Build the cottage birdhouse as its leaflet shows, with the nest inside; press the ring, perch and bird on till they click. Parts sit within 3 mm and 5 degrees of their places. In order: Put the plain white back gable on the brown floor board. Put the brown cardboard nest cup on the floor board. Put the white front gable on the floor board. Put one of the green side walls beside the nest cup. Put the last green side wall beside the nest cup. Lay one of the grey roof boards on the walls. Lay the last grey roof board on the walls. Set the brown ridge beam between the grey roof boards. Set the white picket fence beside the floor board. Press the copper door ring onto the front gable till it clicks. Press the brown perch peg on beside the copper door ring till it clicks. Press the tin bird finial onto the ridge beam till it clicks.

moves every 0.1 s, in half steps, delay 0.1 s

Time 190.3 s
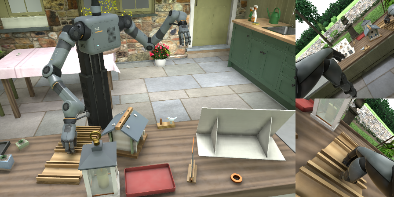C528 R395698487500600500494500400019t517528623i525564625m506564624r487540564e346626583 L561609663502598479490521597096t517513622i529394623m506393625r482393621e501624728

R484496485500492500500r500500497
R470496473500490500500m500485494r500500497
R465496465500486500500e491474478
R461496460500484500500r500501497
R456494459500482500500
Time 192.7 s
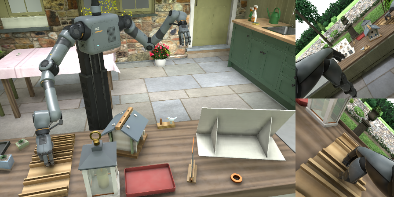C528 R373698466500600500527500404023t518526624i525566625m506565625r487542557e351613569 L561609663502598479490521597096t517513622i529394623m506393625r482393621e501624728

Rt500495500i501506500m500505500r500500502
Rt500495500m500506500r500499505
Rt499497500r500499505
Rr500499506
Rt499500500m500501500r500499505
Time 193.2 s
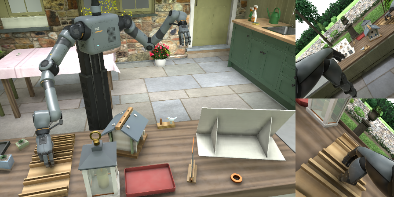C528 R373698466500600500527500404034t517521624i526572625m506571625r487541562e350613569 L561609663502598479490521597096t517513622i529394623m506393625r482393621e501624728

hold
R500498500r500500502
R500480500
R500458500
R499440501
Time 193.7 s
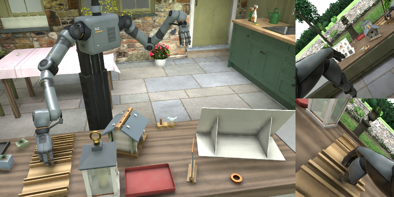C528 R374695465500600500527500404035t517521624i526572625m506572625r487540566e349613569 L561609663502598479490521597096t517513622i529394623m506393625r482393621e501624728

R504428504501498499500
R524428524506486497500
R550430546510470496500
R565430562512458495500e453440502
R571426571512450495500
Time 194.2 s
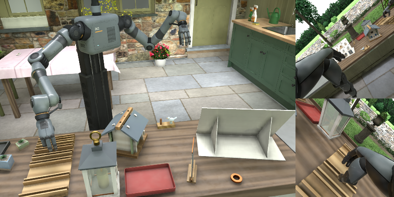C528 R381676473501600504541503409035t517521624i526572625m506572625r487540566e336603571 L561609663502598479490521597096t517513622i529394623m506393625r482393621e501624728

R570422574509444495500
R568420574503442494500
R562420573499440496500
R558420572496440496500
R550428563494446497500
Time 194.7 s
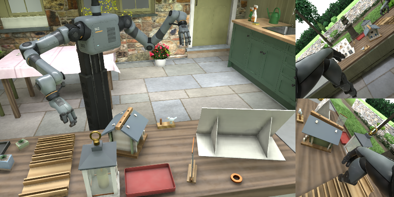C528 R398655493501600506582503442035t517521624i526572625m506572625r487540566e327588573 L561609663502598479490521597096t517513622i529394623m506393625r482393621e501624728

R539442554493454498500
R527458538493466498500
R517470525494476500500
R508484512
R503496503
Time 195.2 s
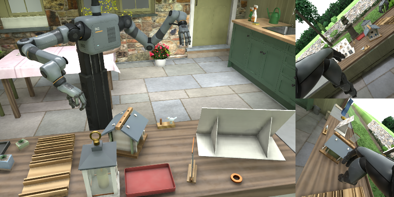C528 R406642504501600499596499472035t517521624i526572625m506572625r487540566e324583575 L561609663502598479490521597096t517513622i529394623m506393625r482393621e501624728

R500500500501500499500
hold
hold
B504500500
B512500500
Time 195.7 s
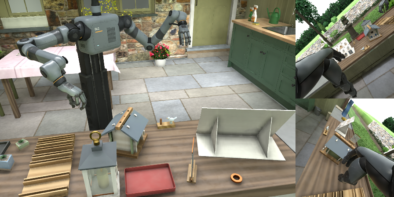C528 R406642504501600500596499472035t517521624i526572625m506572625r487540566e324583575 L561609663502598479490521597096t517513622i529394623m506393625r482393621e501624728

B521500501
B530500502
B538500503
B545500503
B551500503
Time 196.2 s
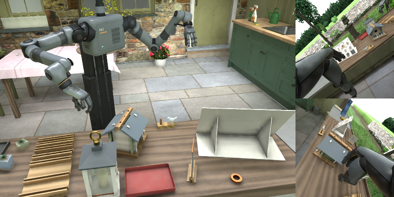C528 R418642494501600500596499473035t517521624i526572625m506572625r487540566e333583566 L572609653502598479490521597096t517513622i529394623m506393625r482393621e510624719

B557500503
B562500504
B566500504
B568501504
B569501504
